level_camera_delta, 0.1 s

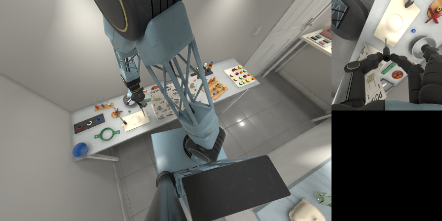R -199 738 432, -2 100 0, -81 -2 59, 15, tips 0 -21 175, 30 95 176, 0 18 177, -30 95 176. Base. Camera 983, 0 89 45, 100 0 0

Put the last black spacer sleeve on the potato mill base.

R501516500500500501486t500508497i500500500m500487495r500500500 B500500500
